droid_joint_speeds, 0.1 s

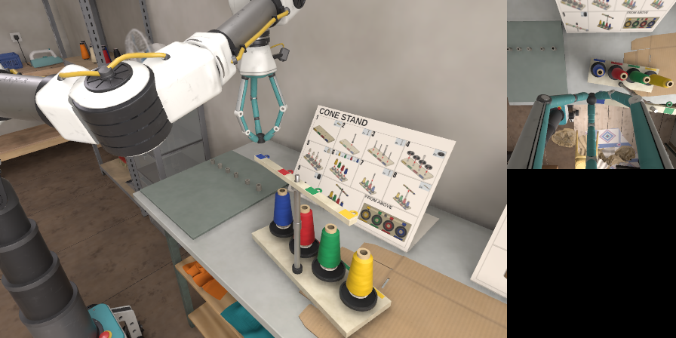R joints 79 65 -60 81 -99 109 -46, 532 -439 316, 0 0 -100, -52 -86 0, 14, tips 0 -13 198, 12 7 198, -12 6 198. Torso joints 453. Base. Camera 73 -961 630, 55 67 -50, 75 -66 -6

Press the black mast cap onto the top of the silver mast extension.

[0.05, 0.26, 0.05, -0.27, -0.05, 0.05, -0.53, 1.00, 0.000, 0.000, 0.000, 0.000, 0.000, 0.000, 0.000, 0.000, 0.000, 0.000, 0.000, 0.000, 0.00]
